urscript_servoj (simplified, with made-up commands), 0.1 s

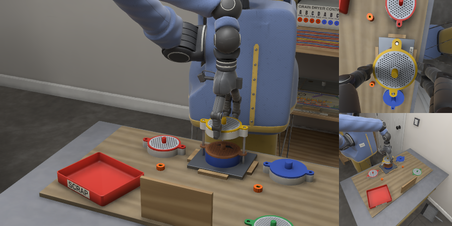R joints 135 24 -110 125 -66 33 25, 559 -20 151, 1 0 -100, -97 24 -1, 101, tips 0 -66 177, 15 58 178, -15 58 178. Torso joints 448. Base. Camera 2094 104 874, -90 -17 -41, -18 98 -1
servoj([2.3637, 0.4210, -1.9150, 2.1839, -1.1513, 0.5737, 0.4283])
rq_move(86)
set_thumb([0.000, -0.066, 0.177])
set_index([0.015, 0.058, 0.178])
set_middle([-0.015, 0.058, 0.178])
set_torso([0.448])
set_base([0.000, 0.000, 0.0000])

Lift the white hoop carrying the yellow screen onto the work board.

servoj([2.4031, 0.4229, -1.9050, 2.1504, -1.1749, 0.6337, 0.3954])
rq_move(110)
set_thumb([0.000, -0.049, 0.177])
set_index([0.015, 0.044, 0.178])
set_middle([-0.015, 0.043, 0.178])
set_base([0.000, 0.000, -0.0004])
